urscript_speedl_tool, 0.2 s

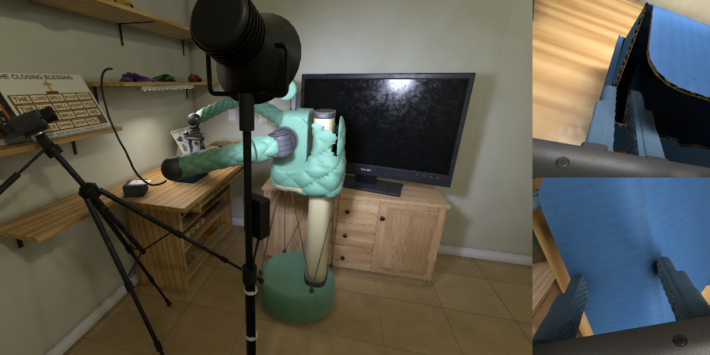R -479 454 1915, 0 100 0, -97 0 26, 65. L -476 525 1820, -86 46 21, 21 -6 98, 12. Base. Camera 1458, 0 32 95, 100 0 0

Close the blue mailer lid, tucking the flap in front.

speedl(in_tool([-0.006, 0.001, 0.001, 0.00, 0.00, 0.00]), a=5) # right
rq_move(105) # right
speedl(in_tool([0.059, -0.136, -0.047, -0.11, -0.83, -0.09]), a=5) # left
rq_move(230) # left
set_base([0.000, 0.001, 0.01])
